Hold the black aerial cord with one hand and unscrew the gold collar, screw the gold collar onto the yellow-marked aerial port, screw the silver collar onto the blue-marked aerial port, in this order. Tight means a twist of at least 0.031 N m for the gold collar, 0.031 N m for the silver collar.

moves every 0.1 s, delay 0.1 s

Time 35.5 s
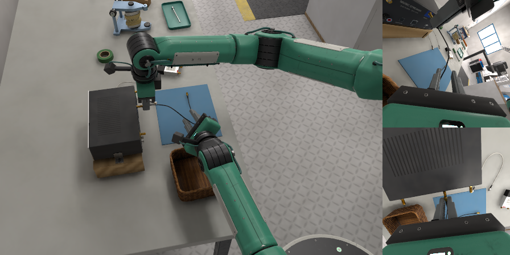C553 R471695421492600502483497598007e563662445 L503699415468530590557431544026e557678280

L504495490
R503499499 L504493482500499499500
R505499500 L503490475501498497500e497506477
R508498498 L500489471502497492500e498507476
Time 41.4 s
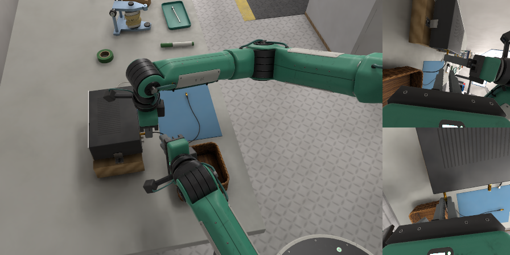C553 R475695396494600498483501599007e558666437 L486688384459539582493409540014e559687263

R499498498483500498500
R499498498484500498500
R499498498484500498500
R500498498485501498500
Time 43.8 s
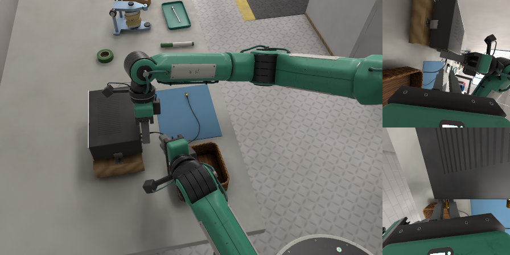C553 R473699392500593462485537591014e560671437 L485688384459539582493409540014e559687263

R501503503
R500498505
R500492505
R500490504 L501498499
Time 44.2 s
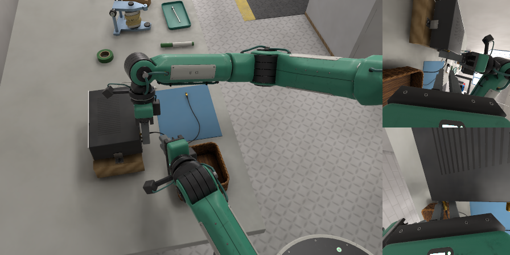C553 R472700393500592462484538591014e561672437 L486688384459539582493409540014e559687263

R501490503
R501490504
R501490503 L502499500
R501492498
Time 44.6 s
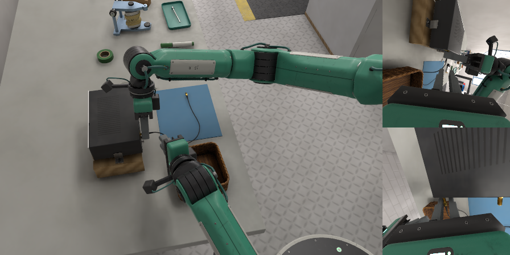C553 R472696395499592462484538591014e560670438 L486688384459539582493409540014e559687263

R502494494
R502500492
R502505494
R502507493
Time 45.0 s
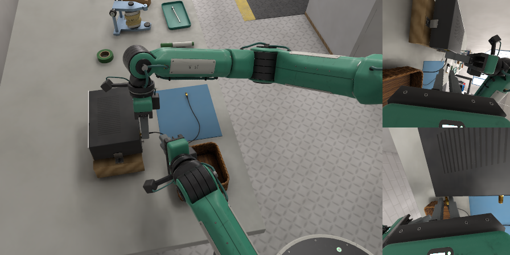C553 R473696394499592462485537591014e560670438 L486688384459539582493409540014e559687263

R503507494
R503507494
R502507494
R501506499
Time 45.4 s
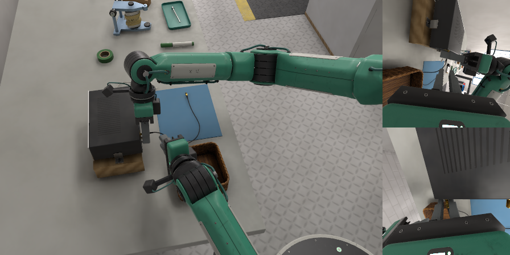C553 R473699392500593462484537591014e560671437 L486688384459539582493409540014e559687263

R501504503
R500498505
R500492504
R500490504
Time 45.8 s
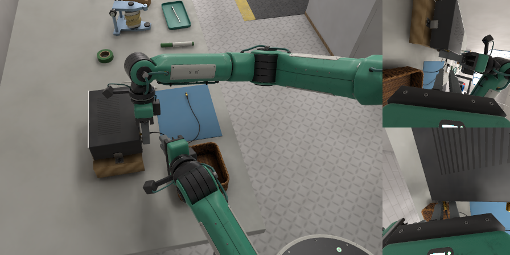C553 R473700393500592462484538591014e561671437 L486688384459539582493409540014e559687263

R501489504
R501490503
R500490503
R501492498
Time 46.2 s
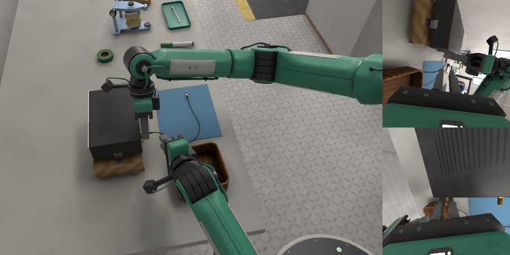C553 R472696395500592462484538591014e560670438 L486688384459539582493409540014e559687263

R502495494
R503500492
R502504494
R502507493
